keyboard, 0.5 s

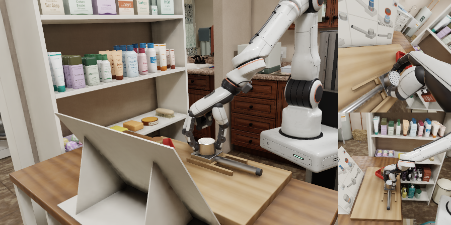R 101 362 843, 0 100 -1, -99 0 17, 51, tips 20 29 177, 34 102 178, 9 101 178, -14 61 80, -31 59 72. Base. Camera 446, -2 28 96, 100 6 0

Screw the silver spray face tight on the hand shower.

> f1 w2 e53 x15
